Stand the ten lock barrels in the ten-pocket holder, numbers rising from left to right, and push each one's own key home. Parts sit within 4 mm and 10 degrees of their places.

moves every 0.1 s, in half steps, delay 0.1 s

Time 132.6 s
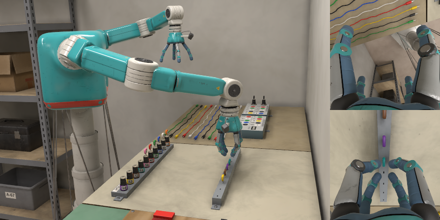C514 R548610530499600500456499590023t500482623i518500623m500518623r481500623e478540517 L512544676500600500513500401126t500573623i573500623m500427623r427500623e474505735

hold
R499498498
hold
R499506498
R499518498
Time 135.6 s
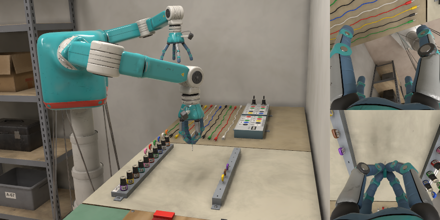C514 R514598530501600499456501590006t500490622i510500622m500510622r490500621e453523495 L512544676500600501513501401126t500573623i573500623m500427623r427500623e474505735

R355498506
R365498506
R392502506t500507496
R425504504501502502500i490499495r508499496
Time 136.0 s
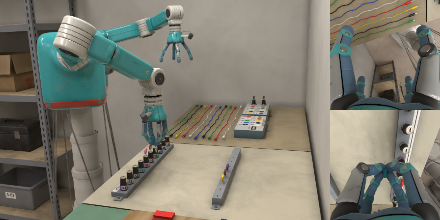C514 R484598531501600499456501590006t500490622i510500622m500510622r490500621e435507491 L512544676500600501513501401126t500573623i573500623m500427623r427500623e474505735

R459502501i490499495r508499496
R486500499501500502500i490499495r508499496
hold
hold
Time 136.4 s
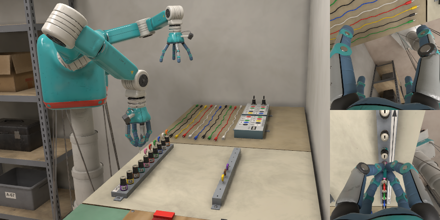C514 R473599532500600500457500590006t500490622i510500622m500510622r490500622e431501492 L512544676500600500513500401126t500573623i573500623m500427623r427500623e474505735

hold
hold
R500498500
hold
R500498500
Ri491499495m500491495r508499496
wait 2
R499512498
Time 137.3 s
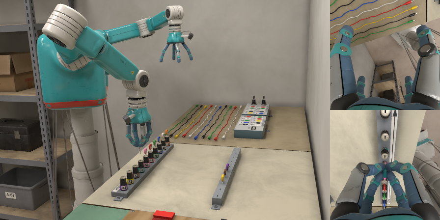C514 R474599531500600500457500590006t500490622i510500622m500510622r490500622e431502492 L512544676500600500513500401126t500573623i573500623m500427623r427500623e474505735

R499524498
R500526500
R500518500
R499512498
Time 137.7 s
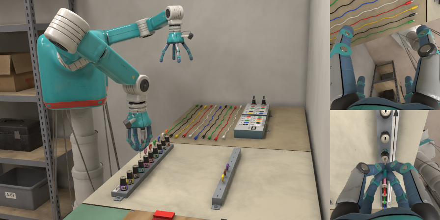C514 R474603531500600500457500590006t500490622i510500622m500510622r490500622e432505491 L512544676500600500513500401126t500573623i573500623m500427623r427500623e474505735

R499508498
R498504501
R498502501
Ri491499495r509499495
